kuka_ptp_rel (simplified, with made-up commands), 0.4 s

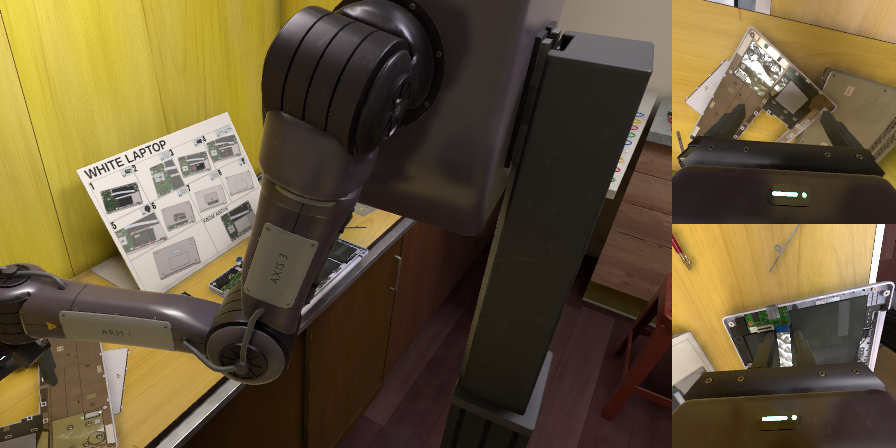R joints 0 -5 16 82 29 -80 56, 415 -332 787, 0 0 -100, -98 19 0, 27. L joints 11 4 20 81 -1 -93 -19, 487 377 870, 0 0 -100, 0 100 0, 110. Torso joints 871. Base. Camera -117 596 1501, 38 -76 -54, -88 -47 5

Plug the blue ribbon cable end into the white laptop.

R: PTP_REL {A1 0.24, A2 -0.03, A3 0.07, A4 -0.53, A5 -0.03, A6 0.27, A7 0.00}
R: GRIP(24.3)
L: PTP_REL {A1 0.04, A2 0.02, A3 -0.03, A4 -0.06, A5 0.01, A6 0.01, A7 0.02}
